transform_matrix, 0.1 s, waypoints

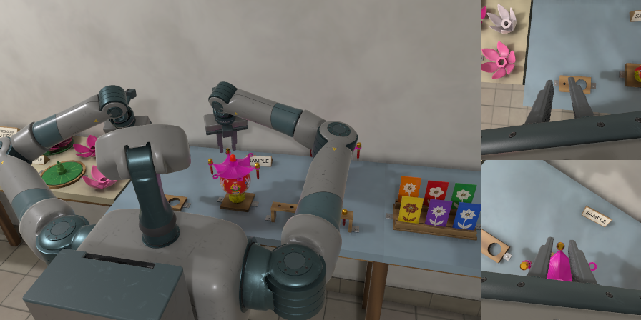R 696 88 180, 39 17 -91, 40 -92 0, 30. L 567 330 220, 41 7 -91, 18 -98 0, 30. Base. Camera -435 -322 928, 79 26 -56, 26 -96 -8
right matrix: 0.830 0.401 0.389 0.696 0.364 -0.916 0.168 0.088 0.424 0.002 -0.906 0.180; gripper: 0.030
left matrix: 0.892 0.181 0.414 0.567 0.166 -0.983 0.073 0.330 0.420 0.003 -0.907 0.220; gripper: 0.030
base: 0.000 0.000 0.000

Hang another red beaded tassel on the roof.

right matrix: 0.829 0.401 0.389 0.681 0.363 -0.916 0.169 0.076 0.424 0.002 -0.906 0.207
